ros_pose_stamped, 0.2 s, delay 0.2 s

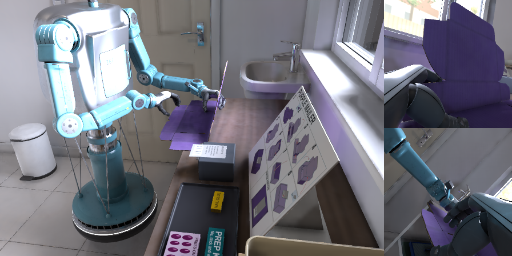R 356 87 28, 28 47 -84, 42 72 55, 49, tips 15 15 125, 21 79 126, 4 79 126. L 537 143 25, 22 -86 -46, -91 -1 -41, 53, tips 20 -13 125, 21 -82 125, 4 -81 125. Base. Camera 870 -1091 586, -30 84 -46, 95 32 -4
right_pose: {position: {x: 0.3559, y: 0.0873, z: 0.0280}, orientation: {x: 0.249, y: 0.925, z: 0.276, w: 0.076}}
right_gripper: {position: 0.0491}
right_thumb: {thumb_x: 0.0151, thumb_y: 0.0148, thumb_z: 0.1245}
right_index: {index_x: 0.0209, index_y: 0.0790, index_z: 0.1256}
right_middle: {middle_x: 0.0043, middle_y: 0.0790, middle_z: 0.1255}
left_pose: {position: {x: 0.5375, y: 0.1431, z: 0.0255}, orientation: {x: 0.530, y: -0.670, z: 0.475, w: 0.209}}
left_gripper: {position: 0.0532}
left_thumb: {thumb_x: 0.0196, thumb_y: -0.0131, thumb_z: 0.1249}
left_index: {index_x: 0.0209, index_y: -0.0820, index_z: 0.1253}
left_middle: {middle_x: 0.0043, middle_y: -0.0806, middle_z: 0.1248}
base: {forward: 0.0000, left: 0.0000, turn_left: 0.000}

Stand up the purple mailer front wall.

right_pose: {position: {x: 0.3765, y: 0.0946, z: 0.0107}, orientation: {x: 0.249, y: 0.926, z: 0.275, w: 0.074}}
right_gripper: {position: 0.0503}
right_thumb: {thumb_x: 0.0153, thumb_y: 0.0138, thumb_z: 0.1246}
right_index: {index_x: 0.0208, index_y: 0.0796, index_z: 0.1257}
right_middle: {middle_x: 0.0044, middle_y: 0.0794, middle_z: 0.1255}
left_pose: {position: {x: 0.5379, y: 0.1422, z: 0.0215}, orientation: {x: 0.531, y: -0.671, z: 0.474, w: 0.207}}
left_thumb: {thumb_x: 0.0147, thumb_y: -0.0126, thumb_z: 0.1248}
left_index: {index_x: 0.0211, index_y: -0.0808, index_z: 0.1254}
left_middle: {middle_x: 0.0043, middle_y: -0.0808, middle_z: 0.1248}
base: {forward: 0.0001, left: -0.0001, turn_left: 0.000}
